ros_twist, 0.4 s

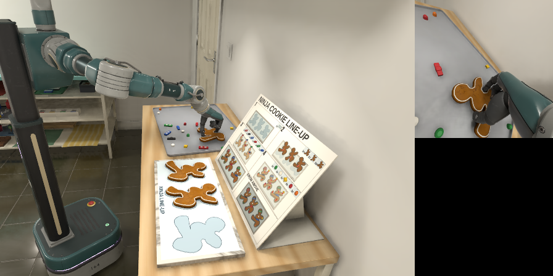R 493 -517 26, 0 1 -100, 99 -16 0, 37, tips 15 9 125, 15 78 125, 6 44 65, -10 41 58, -22 40 53. Base. Camera -259 -1273 554, 62 64 -46, 73 -68 5

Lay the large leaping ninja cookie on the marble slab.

twist: {linear: {x: -0.133, y: -0.049, z: 0.089}, angular: {x: -0.02, y: 0.00, z: -0.41}}
gripper: {position: 0.022}
thumb: {thumb_x: 0.000, thumb_y: 0.000, thumb_z: 0.000}
index: {index_x: 0.000, index_y: 0.000, index_z: 0.000}
middle: {middle_x: 0.000, middle_y: 0.003, middle_z: -0.005}
ring: {ring_x: 0.000, ring_y: 0.002, ring_z: -0.003}
little: {little_x: -0.001, little_y: 0.003, little_z: -0.004}
cmd_vel: {linear: {x: 0.000, y: 0.000}, angular: {z: 0.000}}
